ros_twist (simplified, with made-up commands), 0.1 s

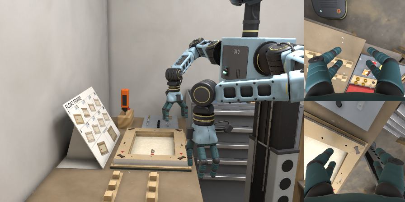R 247 -323 98, -6 3 -100, -98 -18 5, 96, tips 19 -56 131, 19 56 131, -19 57 132, -19 -57 131. L 391 336 137, 0 0 -100, 0 100 0, 59, tips 18 38 131, 19 -38 131, -19 -38 131, -19 38 131. Base. Camera 716 1031 503, -24 -95 -22, -97 24 1

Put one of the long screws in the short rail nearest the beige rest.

right_twist: {linear: {x: 0.032, y: -0.027, z: 0.015}, angular: {x: -0.01, y: -0.04, z: -0.13}}
right_gripper: {position: 0.078}
right_thumb: {thumb_x: 0.000, thumb_y: 0.046, thumb_z: 0.000}
right_index: {index_x: 0.000, index_y: -0.047, index_z: 0.001}
right_middle: {middle_x: 0.000, middle_y: -0.043, middle_z: 0.001}
right_ring: {ring_x: 0.000, ring_y: 0.039, ring_z: 0.001}
left_twist: {linear: {x: 0.000, y: 0.000, z: 0.000}, angular: {x: 0.00, y: 0.00, z: 0.00}}
left_gripper: {position: 0.060}
left_thumb: {thumb_x: 0.000, thumb_y: 0.000, thumb_z: 0.000}
left_index: {index_x: 0.000, index_y: 0.000, index_z: 0.000}
left_middle: {middle_x: 0.000, middle_y: 0.000, middle_z: 0.000}
left_ring: {ring_x: 0.000, ring_y: 0.000, ring_z: 0.000}
cmd_vel: {linear: {x: 0.000, y: 0.000}, angular: {z: 0.00}}
